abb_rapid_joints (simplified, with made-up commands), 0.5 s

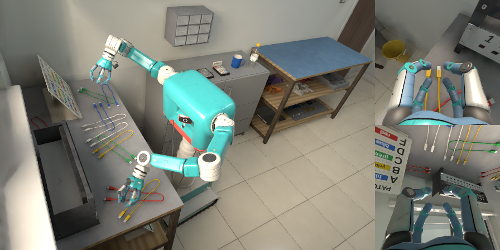R joints 88 84 -39 111 97 -89 -12, 485 -301 327, 54 19 -82, 31 86 40, 35, tips 0 -24 123, 24 0 123, 0 24 123, -24 0 123. L joints 94 59 -92 101 48 -74 -124, 626 294 87, 65 31 -69, 75 -41 52, 36, tips 0 25 123, 25 0 123, 0 -25 123, -25 0 123. Torso joints 291. Base. Camera 922 905 1164, -52 -55 -66, -80 58 14
T_ROB_R: MoveAbsJ [88.4,84.1,-39.5,111.4,96.8,-88.9,-12.1], v10, fine, tool0;
T_ROB_R: g_MoveTo 35.3;
T_ROB_R: Set_thumb [0.0,-24.3,123.0];
T_ROB_R: Set_index [24.4,0.0,122.8];
T_ROB_R: Set_middle [0.0,24.4,122.7];
T_ROB_R: Set_ring [-24.4,0.0,122.8];
T_ROB_L: MoveAbsJ [93.8,59.3,-91.7,101.3,48.0,-74.5,-124.2], v10, fine, tool0;
T_ROB_L: g_MoveTo 36.3;
T_ROB_L: Set_thumb [0.0,25.0,122.9];
T_ROB_L: Set_index [24.7,0.0,123.0];
T_ROB_L: Set_middle [0.0,-24.7,123.0];
T_ROB_L: Set_ring [-24.7,0.0,123.0];
Set_torso [290.5];
Set_base [0.0,0.0,0.0];

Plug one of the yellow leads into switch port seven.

T_ROB_R: g_MoveTo 35.6;
T_ROB_R: Set_thumb [0.0,-24.1,122.4];
T_ROB_R: Set_index [24.7,0.0,122.9];
T_ROB_R: Set_middle [0.0,24.7,122.9];
T_ROB_R: Set_ring [-24.8,0.0,122.9];
T_ROB_L: MoveAbsJ [92.9,54.0,-91.9,95.0,48.6,-79.5,-119.2], v60, fine, tool0;
T_ROB_L: Set_thumb [0.0,25.5,123.2];
T_ROB_L: Set_index [24.9,0.0,123.0];
T_ROB_L: Set_middle [0.0,-24.9,123.1];
T_ROB_L: Set_ring [-24.9,0.0,123.0];
